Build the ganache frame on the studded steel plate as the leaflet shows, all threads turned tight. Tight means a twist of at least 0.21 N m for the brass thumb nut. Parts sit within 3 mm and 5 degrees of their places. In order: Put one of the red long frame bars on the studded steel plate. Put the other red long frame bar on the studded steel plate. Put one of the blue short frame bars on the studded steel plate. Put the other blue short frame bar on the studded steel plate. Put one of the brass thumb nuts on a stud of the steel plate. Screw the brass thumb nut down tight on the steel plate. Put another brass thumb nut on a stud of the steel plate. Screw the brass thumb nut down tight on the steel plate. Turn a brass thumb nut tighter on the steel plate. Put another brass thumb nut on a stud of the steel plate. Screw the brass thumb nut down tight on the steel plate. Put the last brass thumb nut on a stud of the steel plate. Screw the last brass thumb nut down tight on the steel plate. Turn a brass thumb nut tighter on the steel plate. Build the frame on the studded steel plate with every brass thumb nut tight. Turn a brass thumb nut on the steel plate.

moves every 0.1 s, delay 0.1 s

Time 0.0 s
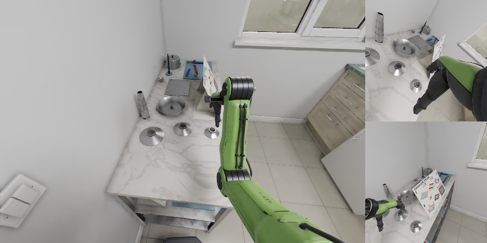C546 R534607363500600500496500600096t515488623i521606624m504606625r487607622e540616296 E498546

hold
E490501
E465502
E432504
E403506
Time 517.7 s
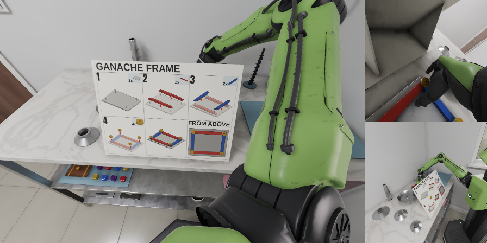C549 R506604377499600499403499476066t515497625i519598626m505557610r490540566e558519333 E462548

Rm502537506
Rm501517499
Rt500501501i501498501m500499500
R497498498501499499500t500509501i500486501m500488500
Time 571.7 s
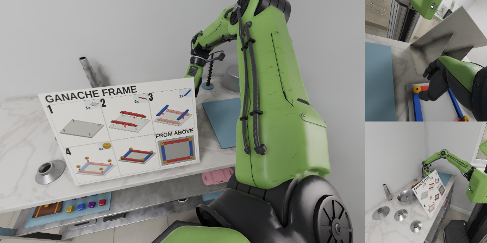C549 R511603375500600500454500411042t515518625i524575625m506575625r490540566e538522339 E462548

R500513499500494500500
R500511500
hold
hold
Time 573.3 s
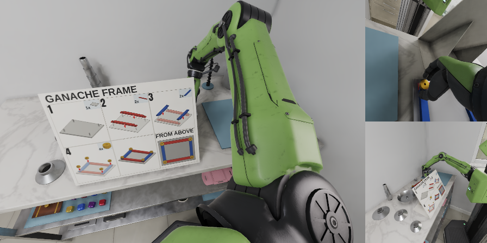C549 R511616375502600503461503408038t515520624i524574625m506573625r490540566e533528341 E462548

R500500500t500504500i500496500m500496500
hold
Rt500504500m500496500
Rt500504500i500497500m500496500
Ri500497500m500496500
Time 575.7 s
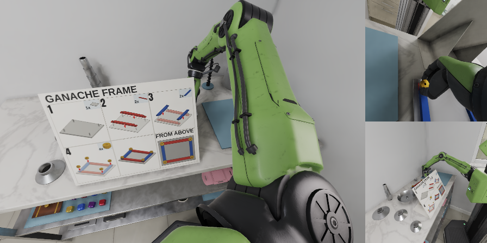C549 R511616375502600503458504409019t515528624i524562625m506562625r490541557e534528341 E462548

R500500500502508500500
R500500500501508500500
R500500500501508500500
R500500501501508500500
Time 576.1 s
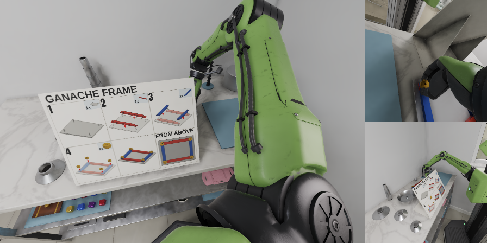C549 R511616374502600505448506415019t513528624i524562625m506562625r490542556e538526340 E462548

R500500501501508500500
R500500501501508500500
R499500501501508500500
R499500501501508500500t508531487m499483492r500501500
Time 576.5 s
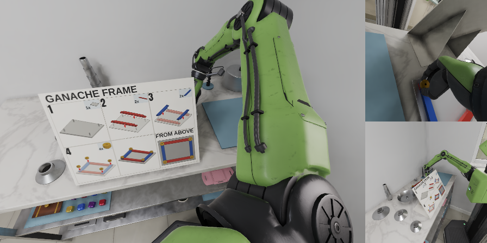C549 R511616375503600506438507422018t511529623i524561625m506563625r490542556e541525340 E462548

R499500501501508500500
R499500501501509501500t510531487
R500500501501509501500
R500500501500508500500
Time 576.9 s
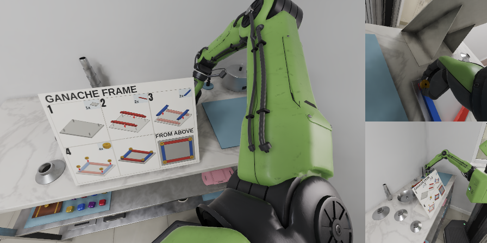C549 R511616374503600507429507430018t510529623i525561625m505563625r490543556e545524339 E462548

R499500501500508500500t512531487
R499500501500509501500
R500500501500509501500
R500500502500509501500t514531487
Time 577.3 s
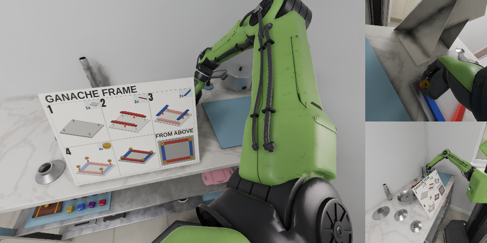C549 R511616374503600506421506439018t510529623i525561624m505563625r490543556e548524338 E462548

R499500502500510501500
R499500502500509501500
Rt516531487i496485494m500482492
hold
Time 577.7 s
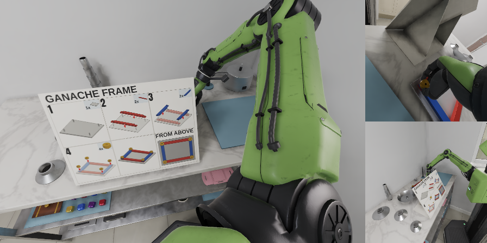C549 R511616375502600505415505448017t510530623i525562625m505563625r490543556e552524337 E462548

R500500500i495482492m500484492
hold
Ri496481492m500487494
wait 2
R501499499500500500500
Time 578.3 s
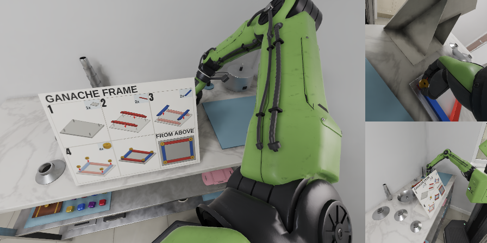C549 R511616375502600506414505448018t512529623i523564625m507561625r490543556e553523336 E462548

hold
Rt514531487m499486493
hold
Rt509520494i498488496m499491496
Rt501503499i500498499m500498499
Rt500499500i500501500m500501500
R501500499t500497500i500502500m501502500
Rt501496500i500503500m500502500
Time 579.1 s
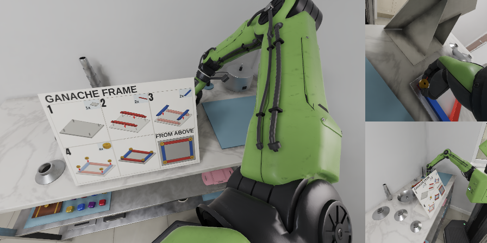C549 R511616375502600506414505449022t512528623i524566625m506563625r490543556e553523336 E462548

R500500499t501494500i500506500m500507500r500499502
Rt502495501i500507500m500508500r500499505
Ri500504500m500508500r500497506
Rt502499501i500501500m500503500r500498507
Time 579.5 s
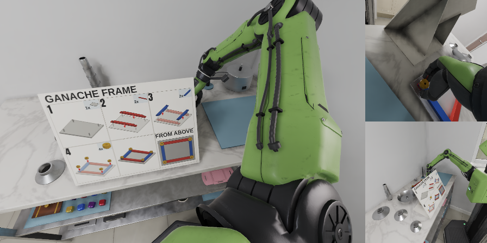C549 R511616375502600506414505449034t513522624i524572625m506571625r490542559e552523336 E462548

Ri500499500r500499505
Rm500499500r500500504
hold
hold
hold
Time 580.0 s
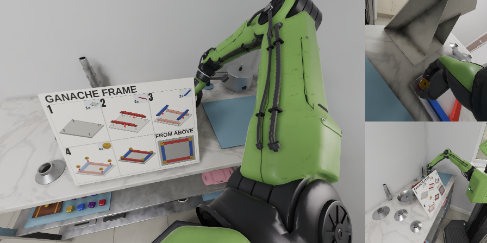C549 R511616375502600505414505449035t515522624i524572625m506572625r490540566e552523336 E462548

hold
hold
R500501500
R500501500500501500500
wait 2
R500500500499505500500
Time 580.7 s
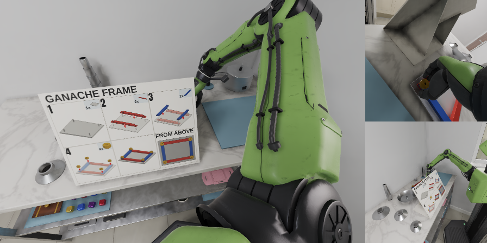C549 R511616375503600505414505449035t515522624i524572625m506572625r490540566e553524336 E462548

R501500500498510501500
R501500500497514502500
R501500500497516503500
R501499500496517503500
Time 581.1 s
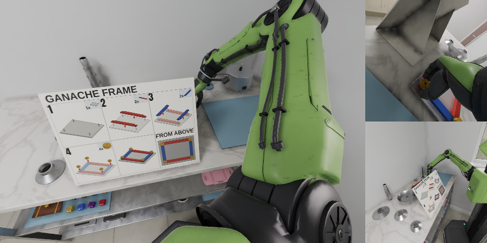C549 R511617375502600503408503461035t515522624i524572625m506572625r490540566e556524336 E462548

R500499501496516503500
R500500501497510502500
hold
hold
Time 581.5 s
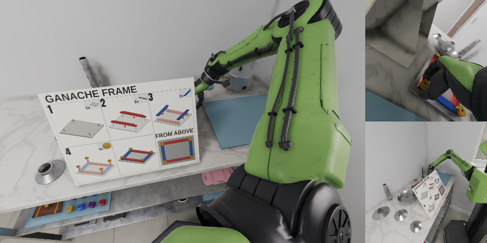C549 R511616375498600497402497481035t515522624i524572625m506572625r490540566e562526334 E462548

hold
Rt500505500i500496500m500495500
hold
Rt500505500i500496500m500495500
Rt500505500i500496500m500495500
